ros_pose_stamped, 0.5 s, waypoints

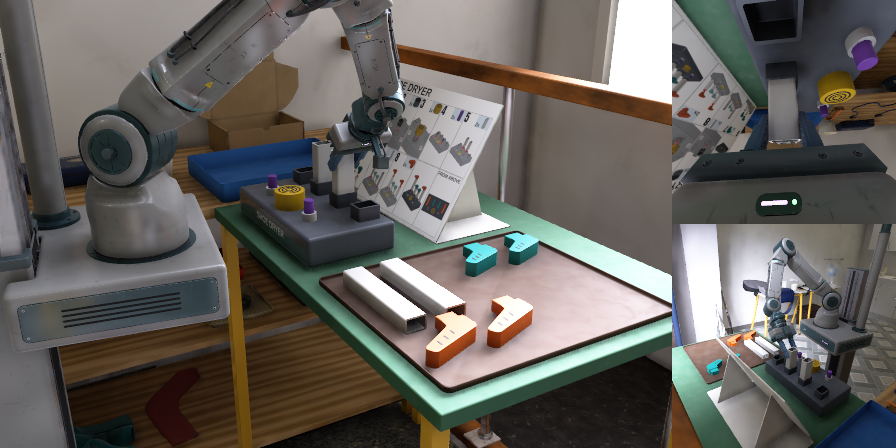R 474 245 155, -10 70 -71, -99 -16 -1, 39. Base. Camera 37 -1063 560, 28 89 -36, 95 -31 -2
pose: {position: {x: 0.4736, y: 0.2448, z: 0.1553}, orientation: {x: -0.705, y: 0.599, z: 0.285, w: 0.251}}
gripper: {position: 0.0393}
base: {forward: 0.0000, left: 0.0000, turn_left: 0.000}

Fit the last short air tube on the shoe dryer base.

pose: {position: {x: 0.4736, y: 0.2448, z: 0.1494}, orientation: {x: -0.705, y: 0.598, z: 0.284, w: 0.252}}
gripper: {position: 0.0282}
